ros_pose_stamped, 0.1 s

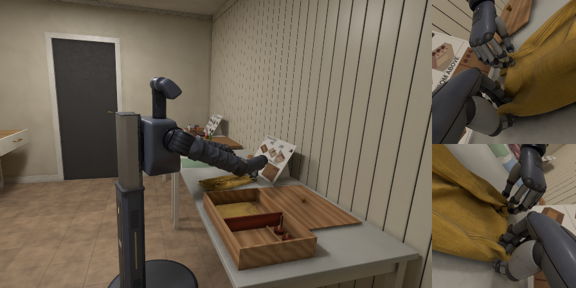R 703 -29 19, 25 13 -96, 22 96 19, 15, tips 13 27 125, 21 57 126, 4 57 126, -12 58 122, -28 64 110. L 712 95 20, 26 -21 -94, -21 94 -27, 13, tips 13 -29 124, 21 -57 126, 4 -59 125, -13 -54 122, -28 -58 109. Base. Camera -450 -1250 605, 55 81 -21, 83 -56 4
right_pose: {position: {x: 0.7032, y: -0.0295, z: 0.0193}, orientation: {x: 0.123, y: 0.982, z: 0.082, w: 0.117}}
right_gripper: {position: 0.0151}
right_thumb: {thumb_x: 0.0134, thumb_y: 0.0268, thumb_z: 0.1247}
right_index: {index_x: 0.0214, index_y: 0.0567, index_z: 0.1258}
right_middle: {middle_x: 0.0040, middle_y: 0.0570, middle_z: 0.1258}
right_ring: {ring_x: -0.0122, ring_y: 0.0576, ring_z: 0.1218}
right_little: {little_x: -0.0280, little_y: 0.0637, little_z: 0.1096}
left_pose: {position: {x: 0.7122, y: 0.0946, z: 0.0201}, orientation: {x: -0.124, y: 0.978, z: -0.121, w: 0.118}}
left_gripper: {position: 0.0134}
left_thumb: {thumb_x: 0.0133, thumb_y: -0.0292, thumb_z: 0.1245}
left_index: {index_x: 0.0207, index_y: -0.0565, index_z: 0.1257}
left_middle: {middle_x: 0.0037, middle_y: -0.0587, middle_z: 0.1255}
left_ring: {ring_x: -0.0130, ring_y: -0.0541, ring_z: 0.1221}
left_little: {little_x: -0.0279, little_y: -0.0581, little_z: 0.1091}
base: {forward: 0.0000, left: 0.0000, turn_left: 0.000}

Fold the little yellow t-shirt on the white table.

right_pose: {position: {x: 0.7035, y: -0.0255, z: 0.0143}, orientation: {x: 0.126, y: 0.979, z: 0.113, w: 0.117}}
right_gripper: {position: 0.0033}
right_thumb: {thumb_x: 0.0154, thumb_y: 0.0338, thumb_z: 0.1247}
right_index: {index_x: 0.0214, index_y: 0.0507, index_z: 0.1258}
right_middle: {middle_x: 0.0040, middle_y: 0.0510, middle_z: 0.1258}
right_ring: {ring_x: -0.0122, ring_y: 0.0526, ring_z: 0.1217}
right_little: {little_x: -0.0280, little_y: 0.0577, little_z: 0.1096}
left_pose: {position: {x: 0.7135, y: 0.0903, z: 0.0160}, orientation: {x: -0.125, y: 0.976, z: -0.133, w: 0.120}}
left_gripper: {position: 0.0000}
left_thumb: {thumb_x: 0.0153, thumb_y: -0.0351, thumb_z: 0.1245}
left_index: {index_x: 0.0207, index_y: -0.0513, index_z: 0.1250}
left_middle: {middle_x: 0.0037, middle_y: -0.0537, middle_z: 0.1255}
left_ring: {ring_x: -0.0130, ring_y: -0.0481, ring_z: 0.1211}
left_little: {little_x: -0.0279, little_y: -0.0531, little_z: 0.1091}
base: {forward: -0.0003, left: 0.0000, turn_left: 0.000}
